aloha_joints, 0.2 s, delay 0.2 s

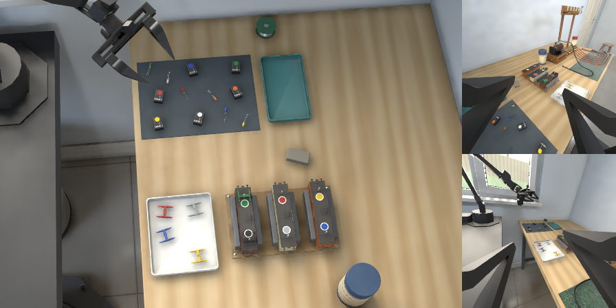R joints 58 -21 153 167 36 -13, 231 -140 257, 40 91 -12, 86 -33 38, 66. L joints -9 -18 140 91 51 49, 412 364 260, 66 -68 -32, -75 -61 -24, 66. Camera 437 -325 1439, 8 39 -92, 99 -11 4
[-0.152, -0.308, 2.437, 1.596, 0.885, 0.850, 1.00, 1.020, -0.373, 2.674, 2.916, 0.624, -0.227, 1.00]

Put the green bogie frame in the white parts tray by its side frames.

[0.083, -0.110, 2.151, 1.276, 0.728, 1.179, 1.00, 1.020, -0.373, 2.674, 2.916, 0.624, -0.227, 1.00]
